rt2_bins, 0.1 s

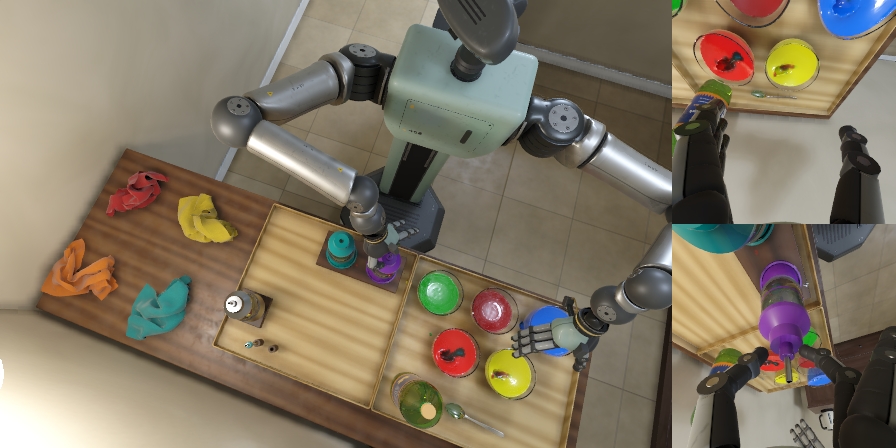R 439 -17 247, 9 35 -93, -94 35 4, 34, tips 0 -27 145, 23 103 129, 0 25 146, -23 102 129. L 552 422 283, 50 1 -87, -1 100 0, 126, tips 0 75 145, 23 -74 147, 0 -74 146, -23 -74 147. Base. Camera 652 -81 1232, -25 -10 -96, -33 94 -1

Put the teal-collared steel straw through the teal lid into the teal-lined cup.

0 128 128 131 128 128 128 186 128 128 128 128 128 128 128 128 128 128 128 128 128 128 128 128 128 128 1 128 128 128 128 128 128 128 128 128 128 128 128 128 128 128
